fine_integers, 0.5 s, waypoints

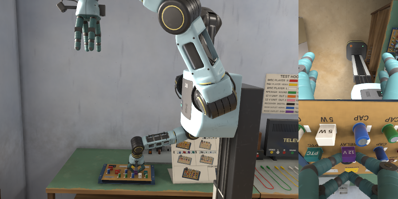R 307 -409 58, 2 -52 -85, 100 0 3, 14, tips 18 -14 129, 19 16 130, -19 5 126, -19 -4 126. L 459 184 729, 0 0 -100, 0 -100 0, 112, tips 19 66 131, 19 -66 131, -19 -66 131, -19 66 131. Base. Camera 308 956 702, -5 -98 -17, -100 4 3
30682,-40885,5775,19145,18934,-5065,1426,1797,-1425,12909,1857,1621,13020,-1857,480,12589,-1857,-429,12578,45884,18394,72949,31403,16,-12,11170,1857,6609,13105,1857,-6607,13105,-1857,-6607,13105,-1857,6613,13102,0,0,0

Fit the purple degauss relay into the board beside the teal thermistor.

30498,-41014,4817,19137,18955,-5117,0,1897,1875,10709,1857,-3179,8920,-1857,-2974,9573,-1857,2987,9562,45879,18381,72972,31417,12,-15,11170,1857,6609,13105,1857,-6607,13105,-1857,-6607,13105,-1857,6613,13102,45,4,1
